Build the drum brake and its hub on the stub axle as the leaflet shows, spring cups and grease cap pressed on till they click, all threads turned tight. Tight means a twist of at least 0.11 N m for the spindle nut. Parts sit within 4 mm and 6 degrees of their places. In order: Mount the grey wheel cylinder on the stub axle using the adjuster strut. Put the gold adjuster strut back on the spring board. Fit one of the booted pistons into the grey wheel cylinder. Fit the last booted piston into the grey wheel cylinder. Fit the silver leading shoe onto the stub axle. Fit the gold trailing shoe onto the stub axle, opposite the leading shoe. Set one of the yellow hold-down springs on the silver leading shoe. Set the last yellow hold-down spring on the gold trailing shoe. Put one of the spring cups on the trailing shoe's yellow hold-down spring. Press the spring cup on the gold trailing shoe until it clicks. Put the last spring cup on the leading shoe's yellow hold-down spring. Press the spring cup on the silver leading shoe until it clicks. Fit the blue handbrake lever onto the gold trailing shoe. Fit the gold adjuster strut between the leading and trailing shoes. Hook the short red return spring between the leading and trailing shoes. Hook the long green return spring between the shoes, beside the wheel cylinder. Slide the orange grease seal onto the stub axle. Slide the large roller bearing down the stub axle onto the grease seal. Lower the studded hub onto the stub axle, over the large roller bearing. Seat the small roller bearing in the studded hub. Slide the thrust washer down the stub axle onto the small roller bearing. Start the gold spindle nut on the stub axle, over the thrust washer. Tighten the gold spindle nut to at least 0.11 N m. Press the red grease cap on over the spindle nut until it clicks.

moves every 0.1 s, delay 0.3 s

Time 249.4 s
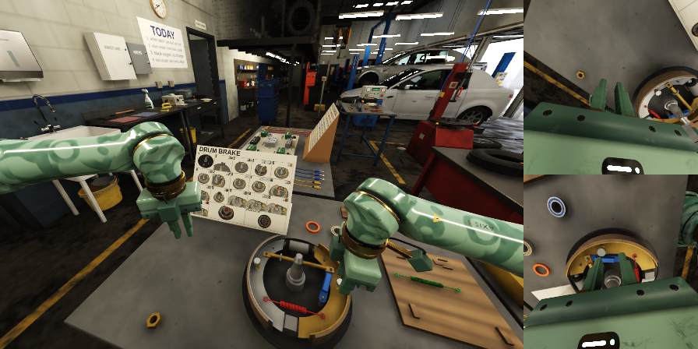C530 R548600304499600500472500404028e611553269 L454585322500600501597500523016e386532296 E514531

R554513511
R555513512500501500500
R555513511
R554513511501501499500
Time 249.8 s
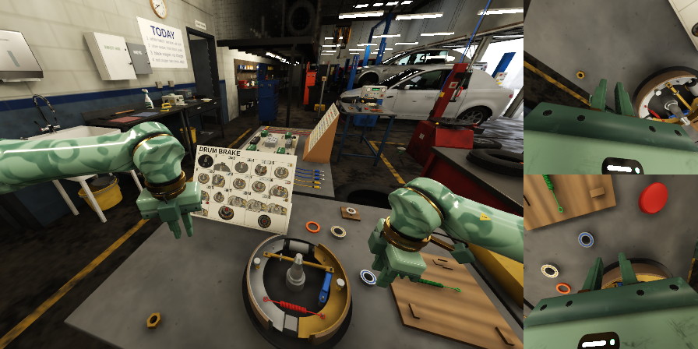C530 R573604309500600500471500404028e622553257 L454585322500600501597500523016e386532296 E514531

R554513511501501499500
R552512511500501499500
R547511510
R535509507
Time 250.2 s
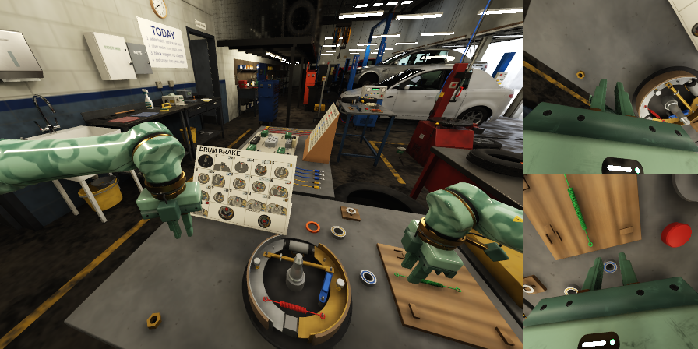C530 R597610314500600500470499405028e627553249 L454585322500600501597500523016e386532296 E514531

R523506505
R510502503
R502500501
hold
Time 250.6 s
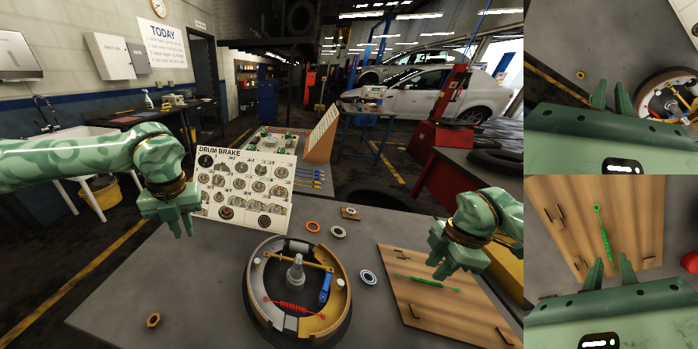C530 R617615318500600499469499405028e628554247 L454585322500600501597500523016e386532295 E514531

hold
hold
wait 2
R497512499
R495524498500499500500
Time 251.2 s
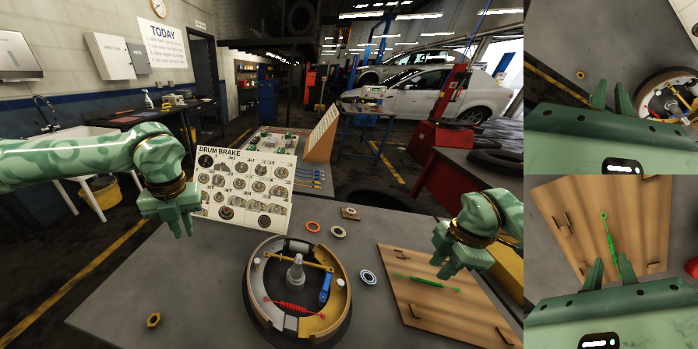C530 R620616319500600500469500405028e628554248 L454585322500600501597500523016e386532296 E514531

R495525499
R497521499
R499516499
R499512499
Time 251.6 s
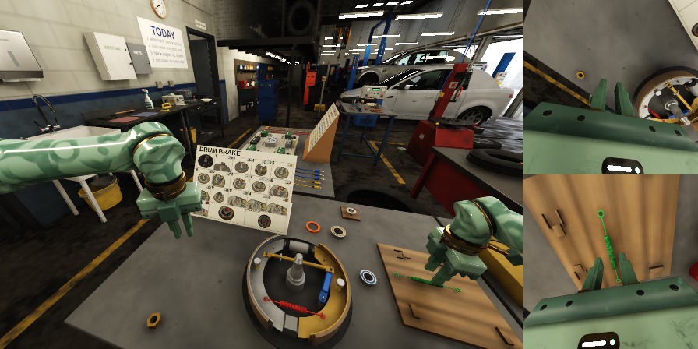C530 R618622318500600499470500405028e627557248 L454585322500600501597500523016e386532296 E514531

R499506500
R500502500501500500500
hold
hold
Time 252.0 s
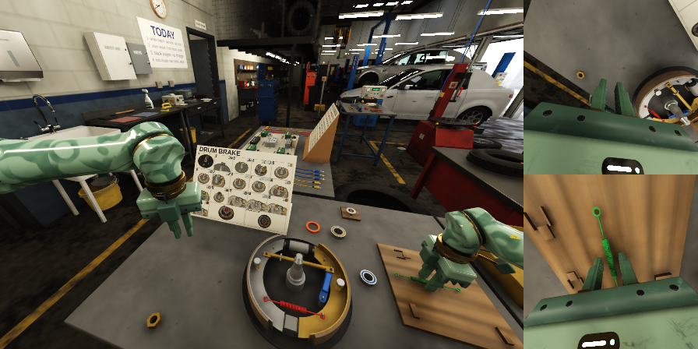C530 R618629318500600499470500405028e626561249 L454585322500600501597500523016e386532296 E514531

hold
R500499500500500500472
hold
hold
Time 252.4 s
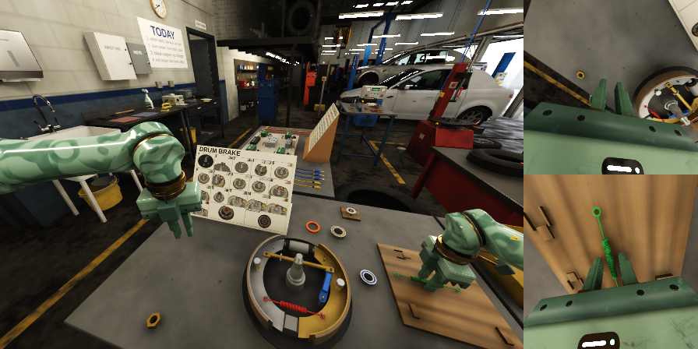C530 R618629318500600500470500405028e626561248 L454585322500600501597500523016e386532296 E514531

hold
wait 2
R500493499
R499484499
R493475501
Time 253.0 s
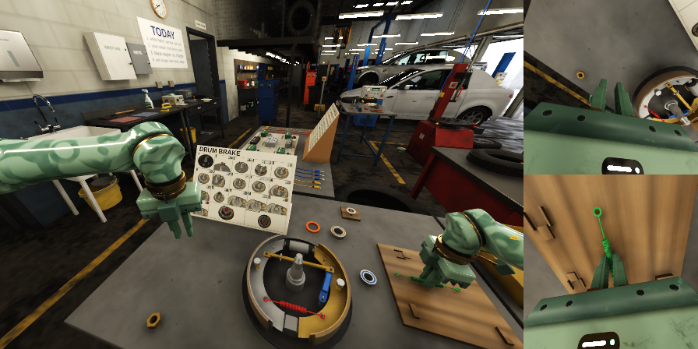C530 R618629318500600500470500405009e626561248 L454585322500600501597500523016e386532296 E514531

R484470502
R468471504
R454475506
R446478507499499500500
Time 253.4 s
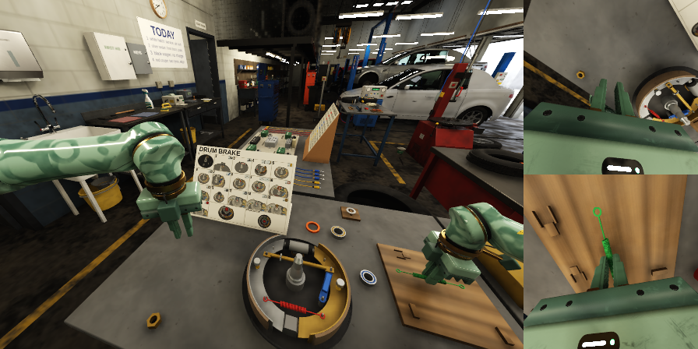C530 R617623319500600501470501405009e627558248 L454585322500600501597500523016e386532296 E514531

R443479507
R443481507500499501500
R442481507
R441483507
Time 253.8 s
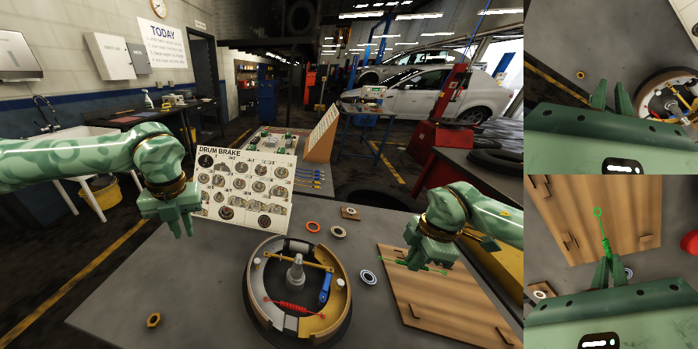C530 R599612321501600500470500404009e624554254 L454585322500600501597500523016e386532296 E514531

R440486508
R439492508500499500500
R439496507
R439499507
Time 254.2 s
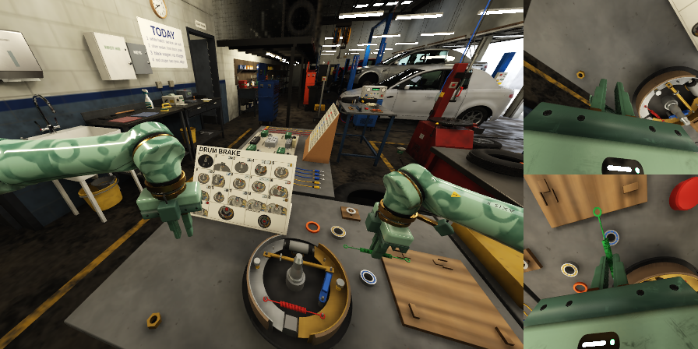C530 R573604324500600500471500404009e615552266 L454585322500600501597500523016e386532296 E514531

R442502507501499501500
R449508506
R458513505
R475515503
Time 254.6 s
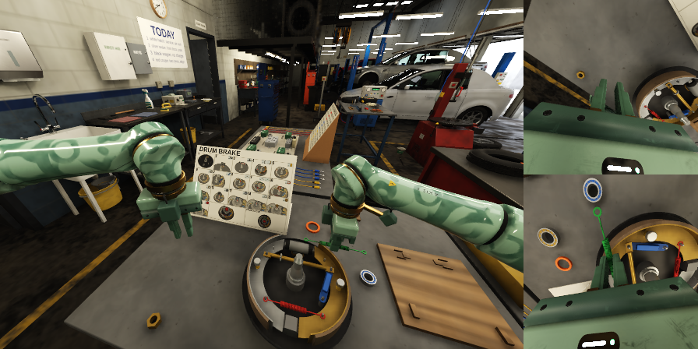C530 R546602328501600499472500404009e598552279 L454585322500600501597500523016e386531296 E514531

R489513501
R497507500
hold
R501500500
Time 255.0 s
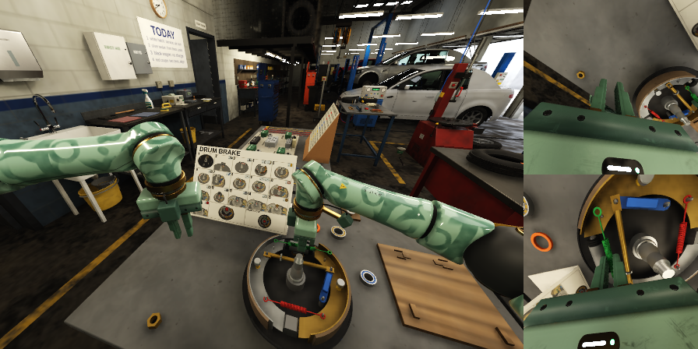C530 R528607330500600500473500404009e584555285 L454585322500600501597500523016e386531295 E514531

hold
hold
hold
hold
hold
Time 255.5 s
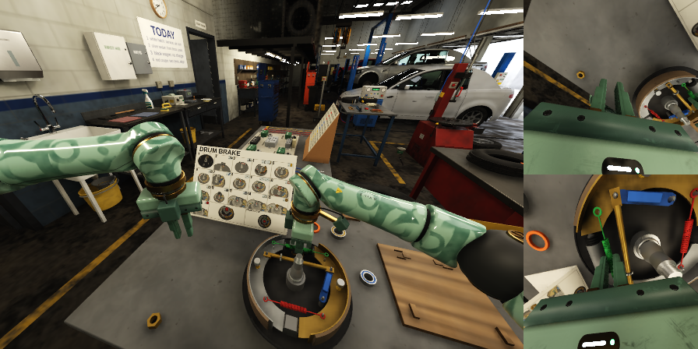C530 R527609330500600500473500404009e583556286 L454585322500600501597500523016e386532296 E514531

hold
R500501498500499500500
R499502497
R499506498
R500509499
R500510499
R500508499
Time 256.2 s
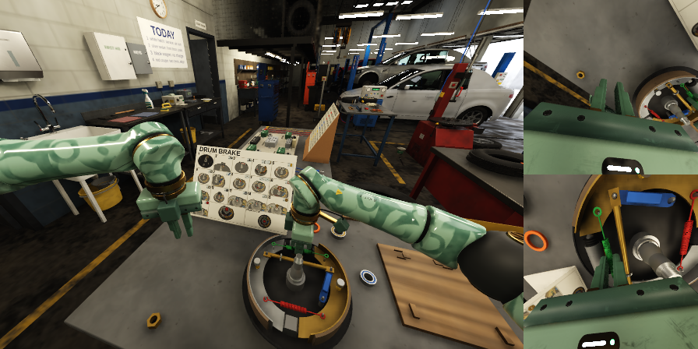C530 R527610330500600500474500404009e583557285 L454585322500600501597500523016e386532296 E514531

R500505499
hold
hold
R500501499
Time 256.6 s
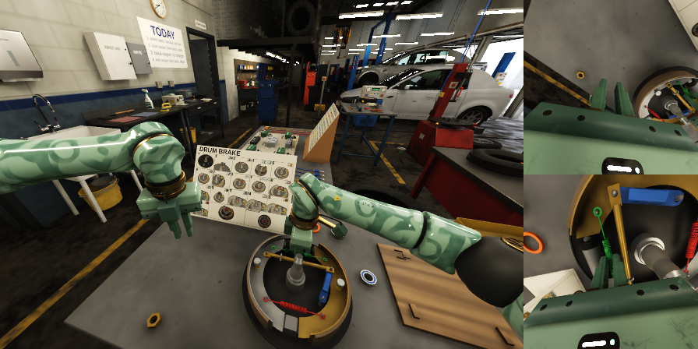C530 R527613330500600500473500404009e583559285 L454585322500600501597500523016e386532296 E514531

R500501499500500500510
R500501499500500500504
hold
hold
hold
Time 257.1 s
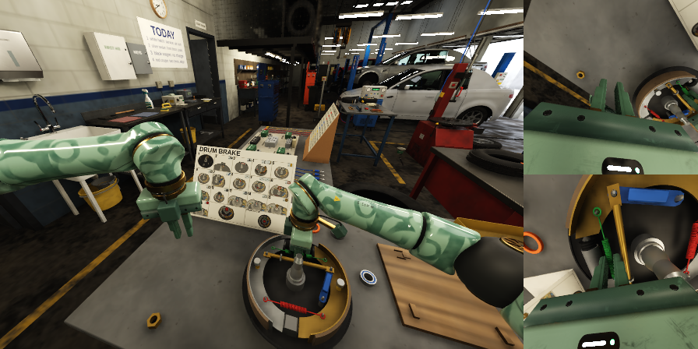C530 R527614329500600500474500404018e583560285 L454585322500600501597500523016e386532296 E514531

hold
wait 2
R500494500
R501486501500499499500
R504479505499495498500
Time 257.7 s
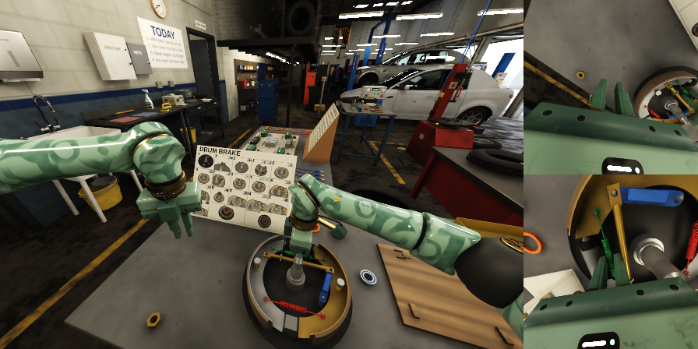C530 R527614330500600500474500404013e583560285 L454585322500600501597500523016e386532296 E514531

R507476509499489496500
R512482518499479492500
R518490527499470488500
R522497533501465486500
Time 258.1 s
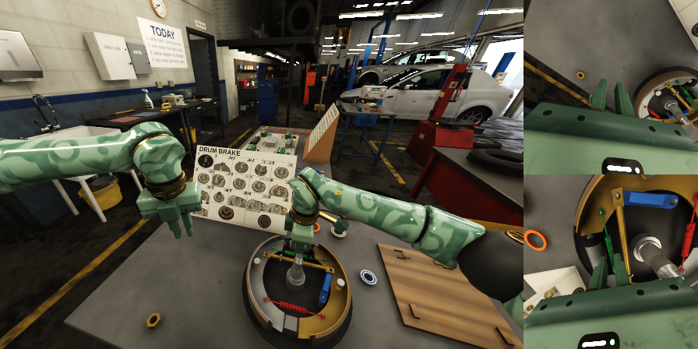C530 R528608331501600500477500403013e583555286 L454585322500600501597500523016e386532296 E514531

R522501535503463486500
R522506536506462486500
R522509537508462487500
R520511538509462488500
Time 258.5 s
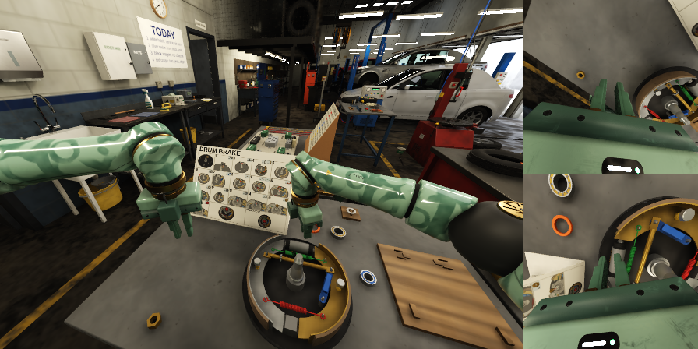C530 R535604341516599503518500402013e576545288 L454585322500600501597500523016e386531296 E514531

R519512538511462489500
R517511537512463491500
R514510533512466494500
R510508525510474497500
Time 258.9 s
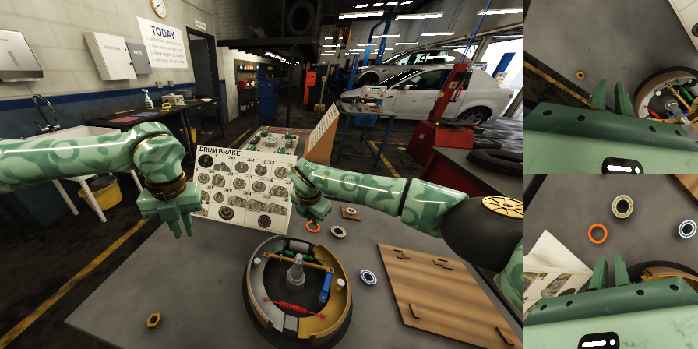C530 R544607358528593525569500427013e574545289 L454585322500600501597500523016e386532296 E514531

R506505516507483498500
R503502508504491499500
hold
R499500499501500501500
